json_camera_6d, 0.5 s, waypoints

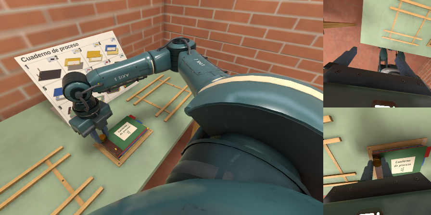R -211 102 491, 0 74 68, 52 -58 63, 24. L -390 207 -11, 0 73 68, 59 -55 59, 110. Base. Head -54 43. Camera 465, 0 -73 -68
{"right": {"position": [-0.211, 0.102, 0.491], "rotation": [-0.855, -0.348, 0.385, 0.518, -0.579, 0.629], "gripper": 0.024}, "left": {"position": [-0.390, 0.207, -0.011], "rotation": [-0.805, -0.404, 0.435, 0.593, -0.549, 0.589], "gripper": 0.110}, "base": [0.000, 0.000, 0.000], "head": [-0.936, 0.750]}

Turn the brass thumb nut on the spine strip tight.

{"right": {"position": [-0.211, 0.102, 0.492], "rotation": [0.156, -0.669, 0.726, 0.988, 0.101, -0.119], "gripper": 0.014}, "left": {"position": [-0.390, 0.207, -0.011], "rotation": [-0.805, -0.404, 0.435, 0.593, -0.549, 0.589], "gripper": 0.110}, "base": [0.000, 0.000, 0.000], "head": [-0.936, 0.750]}
